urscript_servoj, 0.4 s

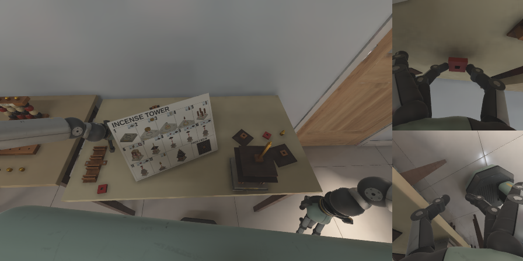R joints 65 85 -116 119 -44 -24 -49, 263 -420 5, 0 1 -100, -96 28 0, 30, tips 0 -25 145, 23 101 131, 0 23 146, -23 100 131. L joints 76 68 -120 96 -17 -29 30, 566 461 38, 56 13 -82, -25 97 -1, 33, tips 0 26 145, 23 -93 136, 0 -25 147, -23 -93 136. Torso joints 806. Base. Camera 125 7 741, 57 5 -82, 9 -100 0
servoj([1.1416, 1.4883, -2.0160, 2.0836, -0.7757, -0.4119, -0.8637]) # right
rq_move(195) # right
set_thumb([0.000, -0.025, 0.145]) # right
set_index([0.023, 0.101, 0.131]) # right
set_middle([0.000, 0.023, 0.146]) # right
set_ring([-0.023, 0.100, 0.131]) # right
servoj([1.3238, 1.1882, -2.0922, 1.6772, -0.2931, -0.5135, 0.5241]) # left
rq_move(189) # left
set_thumb([0.000, 0.026, 0.145]) # left
set_index([0.023, -0.093, 0.136]) # left
set_middle([0.000, -0.025, 0.147]) # left
set_ring([-0.023, -0.093, 0.136]) # left
set_torso([0.806])
set_base([0.000, 0.000, 0.0000])

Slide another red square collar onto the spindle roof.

rq_move(196) # right
set_thumb([0.000, -0.024, 0.145]) # right
set_index([0.023, 0.103, 0.129]) # right
set_ring([-0.023, 0.103, 0.128]) # right
servoj([1.4844, 1.3417, -1.9787, 1.8631, -0.5635, -0.4843, 0.4973]) # left
rq_move(219) # left
set_thumb([0.000, 0.023, 0.144]) # left
set_middle([0.000, -0.020, 0.145]) # left
